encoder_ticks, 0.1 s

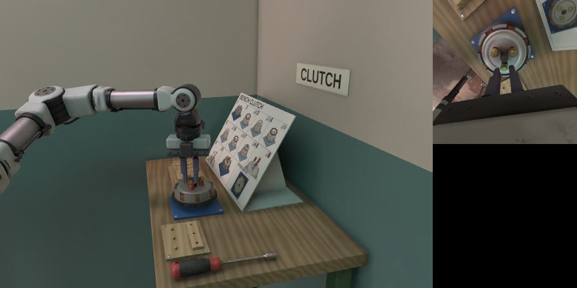R joints -56 108 86 99 72 91 -94, 744 39 99, 0 0 -100, 77 -63 0, 19. Torso joints 569. Base. Camera 345 -682 464, 53 79 -31, 82 -57 -2
1412,3276,3024,3172,2864,3085,974,19,569,0,0,2048

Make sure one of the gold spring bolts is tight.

1422,3273,3015,3148,2866,3102,1064,16,569,0,0,2048
